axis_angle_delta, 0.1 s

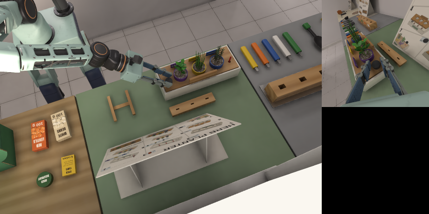R 408 444 90, 29 76 -58, 94 -35 1, 35. Base. Camera 871 300 891, -40 9 -91, 34 94 -5

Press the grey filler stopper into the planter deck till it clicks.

position: 0.0 0.0 0.0; rotation: -0.17 0.97 0.15 0.2; gripper: 4.1
base: 0.0 0.0 0.0
